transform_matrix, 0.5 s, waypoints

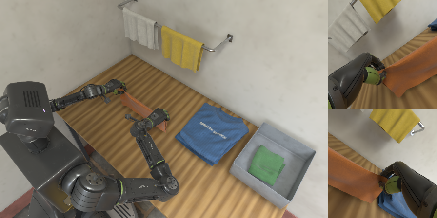R 565 -64 945, 49 3 -87, 87 2 50, 2, tips 16 44 121, 21 63 125, 4 60 125, -12 56 122, -27 58 109. L 565 251 942, 48 -3 -88, -88 3 -48, 1, tips 18 -45 121, 21 -62 125, 4 -61 125, -13 -56 122, -28 -59 109. Base. Camera 4 -577 1924, 48 43 -76, 66 -75 0
right matrix: -0.036 0.868 0.495 0.565 0.999 0.024 0.032 -0.064 0.016 0.496 -0.868 0.945; gripper: 0.002; thumb: 0.016 0.044 0.121; index: 0.021 0.063 0.125; middle: 0.004 0.060 0.125; ring: -0.012 0.056 0.122; little: -0.027 0.058 0.109
left matrix: -0.040 -0.876 0.481 0.565 -0.999 0.029 -0.028 0.251 0.011 -0.482 -0.876 0.942; gripper: 0.001; thumb: 0.018 -0.045 0.121; index: 0.021 -0.062 0.125; middle: 0.004 -0.061 0.125; ring: -0.013 -0.056 0.122; little: -0.028 -0.059 0.109
base: 0.000 0.000 0.000

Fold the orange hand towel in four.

right matrix: -0.037 0.832 0.554 0.548 0.999 0.021 0.035 -0.064 0.017 0.555 -0.832 0.913; gripper: 0.000; thumb: 0.017 0.053 0.118; index: 0.020 0.050 0.121; middle: 0.004 0.056 0.123
left matrix: -0.036 -0.842 0.538 0.548 -0.999 0.026 -0.027 0.251 0.008 -0.538 -0.843 0.911; gripper: 0.000; thumb: 0.017 -0.053 0.118; index: 0.020 -0.051 0.121; middle: 0.004 -0.057 0.123
